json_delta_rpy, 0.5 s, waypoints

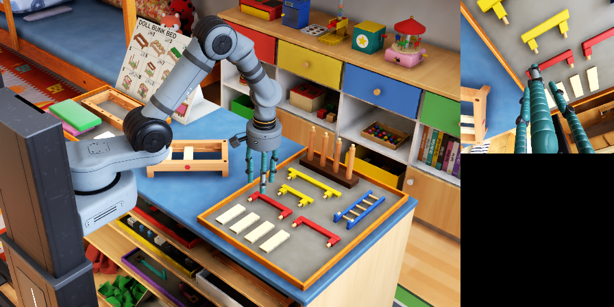R 511 -196 73, 0 0 -100, 27 -96 0, 56. Base. Camera -579 -1087 1106, 61 57 -55, 69 -73 1

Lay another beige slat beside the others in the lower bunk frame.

{"arm": {"position": {"x": -119.7, "y": -162.5, "z": -19.3}, "rotation": {"roll": -0.4, "pitch": -0.3, "yaw": -16.0}}, "base": {"forward": 0.0, "left": -0.1, "turn_left": 0.0}}
